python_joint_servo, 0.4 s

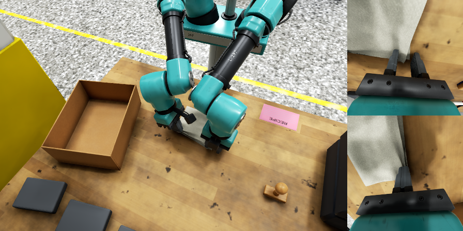R joints -18 68 52 -2 58 -64, 800 27 21, 4 32 -95, 99 -12 0, 0. L joints -8 64 55 -16 64 9, 813 168 15, 0 -9 -100, 12 99 -9, 32. Camera 1165 209 671, -51 -27 -82, -39 92 -5
right.servo_j([-0.321, 1.190, 0.909, -0.039, 1.017, -1.118])
right.gripper.move(0.000)
left.servo_j([-0.138, 1.119, 0.956, -0.286, 1.123, 0.153])
left.gripper.move(0.032)

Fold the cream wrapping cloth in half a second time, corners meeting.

right.servo_j([-0.320, 1.192, 0.910, -0.039, 1.014, -1.119])
left.servo_j([-0.132, 1.129, 0.928, -0.211, 1.137, 0.112])
left.gripper.move(0.021)
